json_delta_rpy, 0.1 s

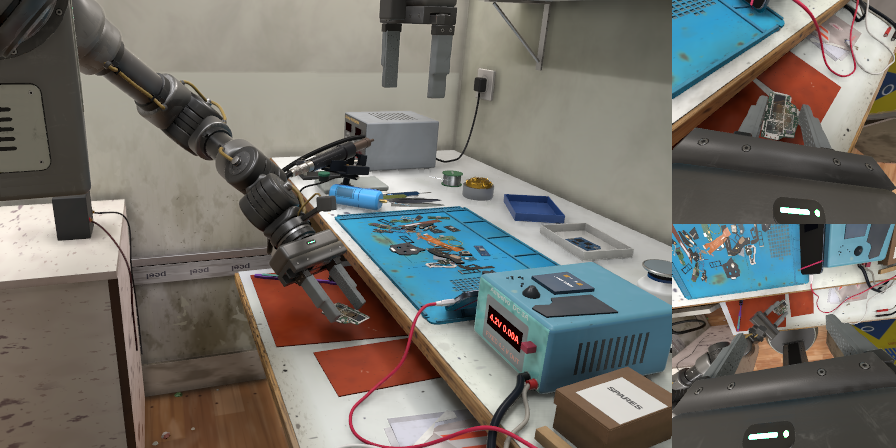R 531 -45 1071, 0 0 -100, 0 -100 0, 110. L 460 -15 743, 33 -74 -59, -91 -41 0, 45. Camera 136 -715 1147, 38 86 -33, 92 -39 3

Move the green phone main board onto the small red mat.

{"left": {"position": {"x": -2.8, "y": -20.5, "z": -1.3}, "grip": 0.37}}
